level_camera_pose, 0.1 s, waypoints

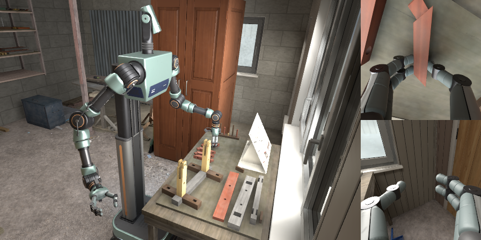R -306 793 803, 60 2 -80, -80 1 -60, 54, tips 0 -36 146, 12 35 147, -12 35 147. L 281 877 1561, 0 100 0, 4 0 100, 17, tips 0 17 145, 12 -18 146, -12 -17 147. Base. Camera 915, 1 40 92, 100 -3 0
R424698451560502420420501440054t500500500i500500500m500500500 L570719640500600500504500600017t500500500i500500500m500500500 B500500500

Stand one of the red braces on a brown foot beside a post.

R424698451560501420420501440054m500501500 L570715640500600499503501600003t500470483i500523490m500525489
